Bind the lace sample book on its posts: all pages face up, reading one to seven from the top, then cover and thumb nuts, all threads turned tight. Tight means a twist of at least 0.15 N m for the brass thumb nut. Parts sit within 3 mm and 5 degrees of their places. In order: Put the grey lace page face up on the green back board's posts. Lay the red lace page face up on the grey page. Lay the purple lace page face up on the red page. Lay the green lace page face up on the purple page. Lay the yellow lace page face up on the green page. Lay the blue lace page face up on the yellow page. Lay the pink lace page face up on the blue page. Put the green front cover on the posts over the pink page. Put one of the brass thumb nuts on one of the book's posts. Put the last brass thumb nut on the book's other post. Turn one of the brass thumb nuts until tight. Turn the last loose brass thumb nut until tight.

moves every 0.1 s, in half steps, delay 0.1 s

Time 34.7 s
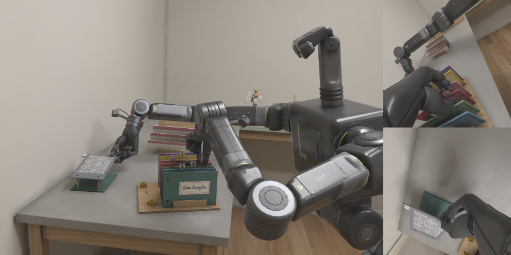C514 R430602547465523409504597523000t515541624i524552626m506552625r490543556l478541551e524571597 L510589505498599515518516403013t515467624i523440626m506440625r490460566l479461560e542582411

R502510498
R502510498502500500500
R502508496506500500500
R502502496508500500500
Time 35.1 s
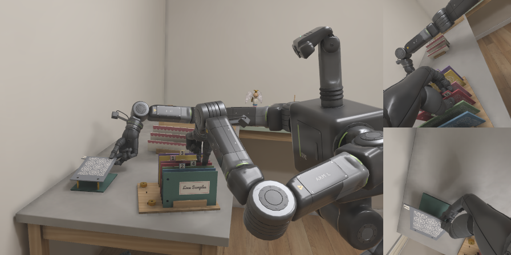C514 R430605547465524409505597524000t515541624i524552626m506552625r490543556l478541551e524571597 L510589505498599515518516403013t515467624i523440626m506440625r490460566l479461560e542582411

R504498496506500500500
R504498496504500500500
hold
hold
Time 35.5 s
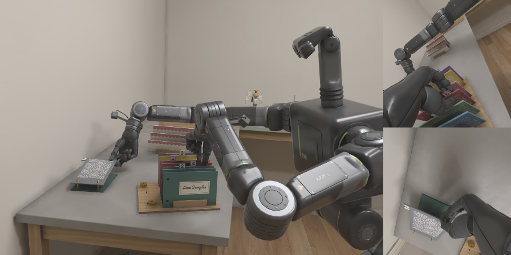C514 R430605546465528410505596528000t515541624i524552626m506552625r490543556l478541551e524571596 L510589505498599515518516403013t515467624i523440626m506440625r490460566l479461560e542582411

hold
hold
hold
hold
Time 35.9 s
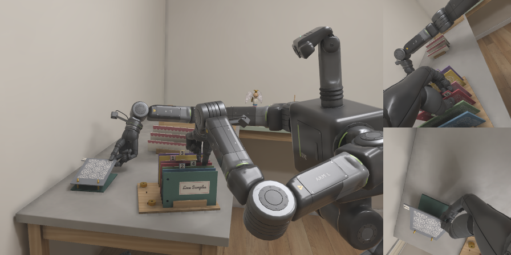C514 R430605546465528411505596528000t515541624i524552626m506552625r490543556l478541551e524571596 L510589505498599515518516403013t515467624i523440626m506440625r490460566l479461560e542582411

hold
hold
R502498498502500500500t505530485i494481491m499487493 Lt500497500i501505499m500503500
R502498498506500498500t501507498i499495499m500497499 Lt500496500i501506499m500504500
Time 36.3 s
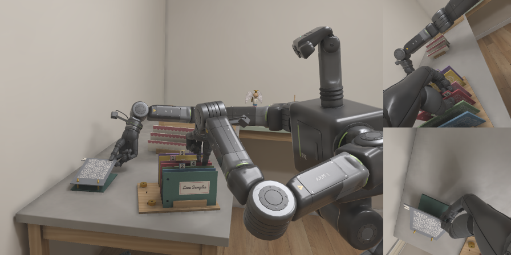C514 R430605546465528411505596528000t515541624i524552626m505552625r490543556l478541551e524571596 L510589505498599515518516403012t515467624i523440626m506440625r490460566l479461560e542582411

R502498496508500498500t500499500i500501500m501501500 Li500506500
R502500496512500495500t500499500i500501500 Lt500496500i500504500m500504500
R502504496518500493500t500499499i500506501m501502499 Lt500496500i500504500m500504500
R502504494524502491500t500499499i500505500m501503499 Li500504500
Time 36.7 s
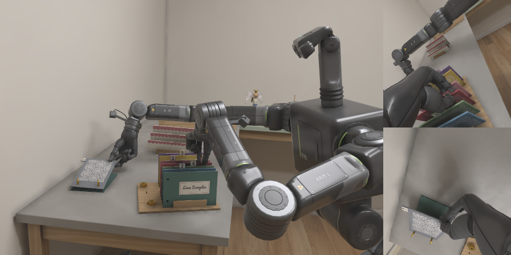C514 R429607546466537413508593536001t515537625i524552626m506554625r490543556l478541551e522568593 L510589505498599515518516403002t515463624i524446626m506445625r490460566l479461560e542582411

R502504494526500491500t501495499i501512500m500507500r500499502l500499502 Lt500501500i500501500m500504500
R504502498526500491500t500488500i501517499m500512501r500497503l501497503 Lt502484494i497508497m500506497r500499499l500500499
R507502510522500493500t500488501i499513497m500511501r500498506l500498505 Lt504467484i495516492m499513492r500500497l500500497
R511498519516500495500t500493500i499509498r500499504l500499503 Lt507456473i494521488m498518487l501500497
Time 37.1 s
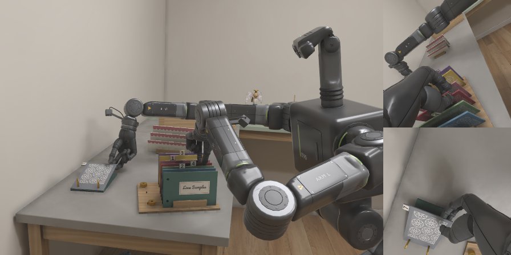C514 R430608546469553421514584552023t515528624i524566625m506565625r490540559l479539554e519565587 L510589505498599515518516403000t515461624i522448625m506448625r490460565l479461559e542582411

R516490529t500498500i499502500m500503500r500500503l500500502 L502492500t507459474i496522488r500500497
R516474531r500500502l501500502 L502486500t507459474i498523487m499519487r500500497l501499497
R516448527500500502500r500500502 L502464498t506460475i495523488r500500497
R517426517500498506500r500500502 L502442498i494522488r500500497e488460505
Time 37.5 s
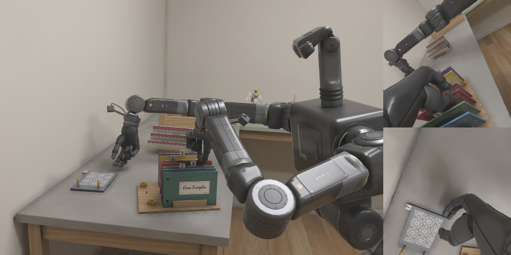C514 R432604553469556423514583554028t515525624i523568625m506568625r490541563l479539557e521562592 L510586505498599515518515403000t515459623i524448625m506448624r491460561l479460555e541580412

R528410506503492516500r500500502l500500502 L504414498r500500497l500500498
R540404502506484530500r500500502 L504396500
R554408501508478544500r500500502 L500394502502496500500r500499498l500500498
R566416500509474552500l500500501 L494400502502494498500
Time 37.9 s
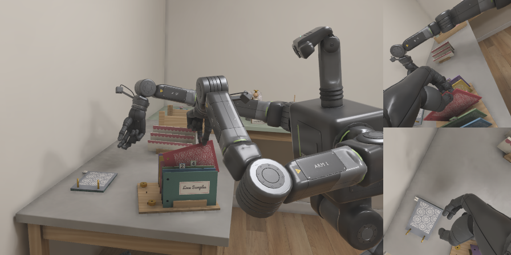C514 R439585554466553422493581558028t515525624i523568625m506568625r490541565l479539559e529557606 L510567505498599516519516403000t515459623i524448625m505447624r491460558l479460553e538567415

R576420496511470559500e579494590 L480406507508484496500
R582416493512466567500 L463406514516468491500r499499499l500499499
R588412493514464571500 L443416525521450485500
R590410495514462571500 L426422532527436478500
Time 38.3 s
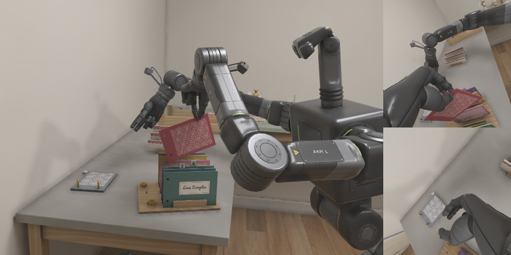C514 R455568554462542418445561557028t515525624i523568625m506568625r490541566l478539559e548557624 L503548509500597525540523411000t515459623i524448625m505447624r490459557l479459552e536556420

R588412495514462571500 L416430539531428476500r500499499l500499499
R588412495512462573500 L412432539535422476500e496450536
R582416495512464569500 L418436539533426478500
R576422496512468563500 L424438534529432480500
